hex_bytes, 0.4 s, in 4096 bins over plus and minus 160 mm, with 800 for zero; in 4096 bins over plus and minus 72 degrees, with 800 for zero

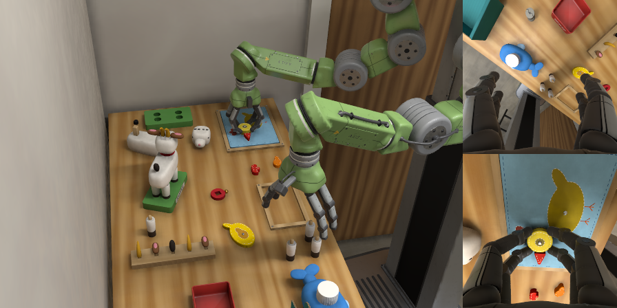R 46 1084 1529, 0 100 0, 96 0 27, 21, tips 19 -19 145, 18 19 146, -18 20 146, -18 -21 146. L 147 865 898, 1 100 0, -77 1 64, 126, tips 18 74 147, 18 -74 147, -18 -74 147, -18 74 147. Base. Camera 1115, 0 62 79, 100 0 0

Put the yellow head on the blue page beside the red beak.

8007FF828800800800CD880777D82A8008C38418008CA840800729844800800800800800800000800800800800800800800800800800800800800800800
